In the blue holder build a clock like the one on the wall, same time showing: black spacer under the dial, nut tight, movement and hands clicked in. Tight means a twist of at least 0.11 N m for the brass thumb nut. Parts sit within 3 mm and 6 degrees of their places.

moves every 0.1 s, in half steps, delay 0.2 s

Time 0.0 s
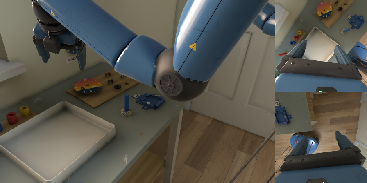C532 R576587488487599511551497586094e622544413 L452569403492590542598514489094e522544341

hold
R500506500 L500506500
R500520500e500518500 L500520500e500518500
R500536500e500536500 L500536500e500536500
R500544500e502544499 L500544500e502544499
R500544500e502542499 L500544500e502542499
R500540500e500540500 L500540500e500540500
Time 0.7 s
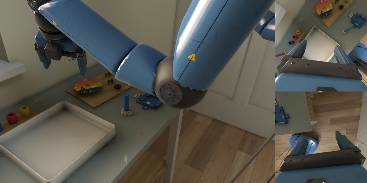C532 R576594488487599511551497586094e623550413 L452576403492590542598514489094e523550341

R502526499e498536501 L502526499e498536501
hold
R500498500
L499498498
hold
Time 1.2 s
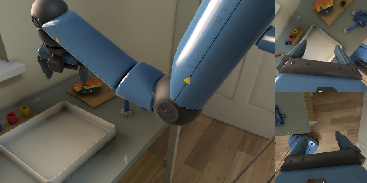C532 R576600488487598511551497586094e623557413 L452582403492590542598514489094e522557341

L500500500
L498504495498498501500
L489510481495494504500
L479518461491490509494
L470526441485484511500
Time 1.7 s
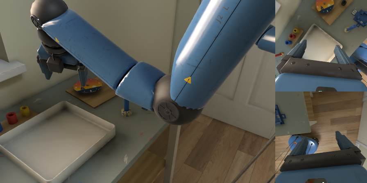C532 R576600488487599511551497586094e622557413 L452583402491591541598514490094e522557341

L460534424480480515490
L453542409478476519500
L452546401478474519488
L452544397482472514500
L460542395491472509500
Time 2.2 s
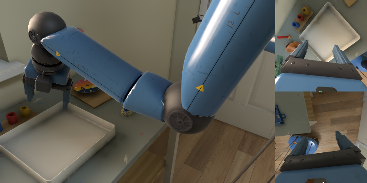C532 R576600488487599511551497586094e622557413 L441592382473594523596527504082e526559337

L475542395503470503500
L495542395514468498500
L518538398526464495500
L535536401535462491500
L541534405539464489500
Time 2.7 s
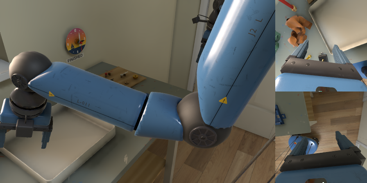C532 R576600488487599511551497586094e622557413 L435604354465592516590529532082e532560331

L540532412535466489500
L534530424530470489500
L525528443523478492500
L514528468513488494500
L507522486
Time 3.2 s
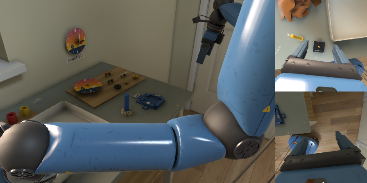C532 R576600488487598511551497586094e622557413 L445613330466587535576504564082e543562326

L502512495
L500502500500500500500
hold
hold
L500500500
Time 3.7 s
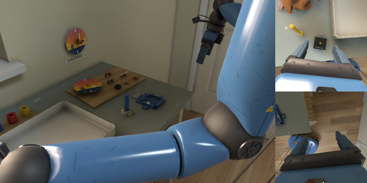C532 R576600488487599511551497586094e622557413 L447617327466586537574500567082e543562326

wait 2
L494514507500500500497
L488528512500500500493
L485538515
L483540516500500500492
L490536511
L495528504
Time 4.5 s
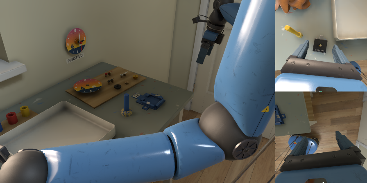C532 R576600488487599511551497586094e622557413 L444623330467587537574500567074e540561326

L499520503
L500514500
L502508499
hold
L500500500
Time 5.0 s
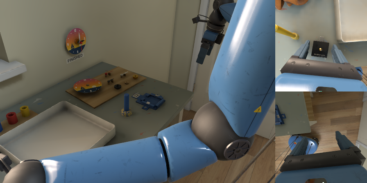C532 R576600488487599511551497586094e622557413 L443629331467587537574500567074e539561325

hold
L500500500500500500465
hold
hold
hold
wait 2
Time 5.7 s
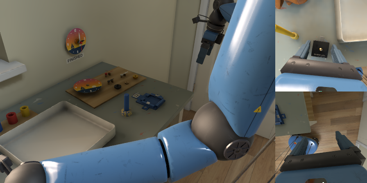C532 R576600488487599511551497586094e622557413 L443630331467587537574500567056e539561325

hold
hold
L500478500
L501454502498502501500
L498434510493510505500
L492424521486522513500
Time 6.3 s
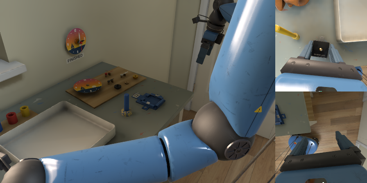C532 R576600488487599511551497586094e622557413 L443627331466587537574500567055e539561325

L487434539476542524500
L482452554465556531500
L478460560460562533500
L478460560459564531500
L481460561458564529500
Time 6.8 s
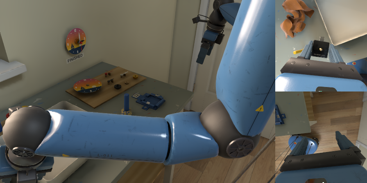C532 R576600488487599511551497586094e622557413 L439610341461587530590528534055e542562327

L486464563458566528500
L494468566457568526500
L500470570458570523500
L509474575459572520500
L516478576462574519500
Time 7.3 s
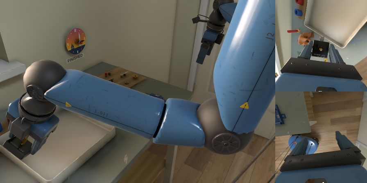C532 R576600488487599511551497586094e622557413 L436601359454586521577550460055e540561329

L526484578464576518500
L534488581466576517500
L542494584468576516500
L547496586472578515500
L551498585472578517500
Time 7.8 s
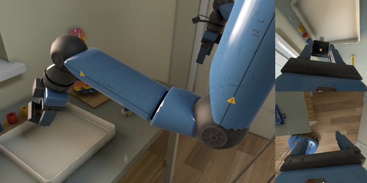C532 R576600488487599511551497586094e622557413 L442596380454586523519535408055e539561331

L554500581473578518500
L556500578476578519500
L559498574477578521500
L561500569477578521500
L562500566477576521500
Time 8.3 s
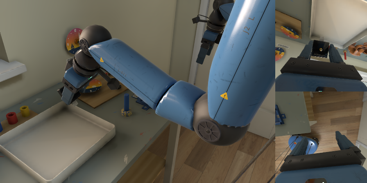C532 R576600488487599511551497586094e622557413 L457596403460585533445507416055e540561333

L566498565477576523500
L569498561478578525500
L571500556478578525500
L574500553479578527500
L573500551482578528500
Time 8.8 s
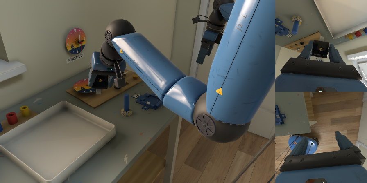C532 R576600488487599511551497586094e622557413 L475596421468585541406476477055e542561335

L571502547483578530500
L570506545480576533500
L567508543478576534500
L563512538477574537500
L559518535473572538500
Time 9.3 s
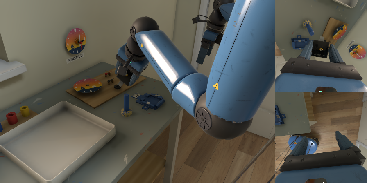C532 R576600488487599511551497586094e622557413 L495597435475586545427453550055e543561337

L555520530472568541500
L550522528470566542500
L547524523468564541500
L544526520465562540500
L542528521464562538500
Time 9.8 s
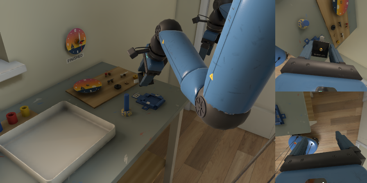C532 R576600488487599511551497586094e622557413 L510602444469587539495458591055e544560343

L539530520463558534500
L533542516468548527500
L525554511476536519500
L513550505487520510500
L504536500
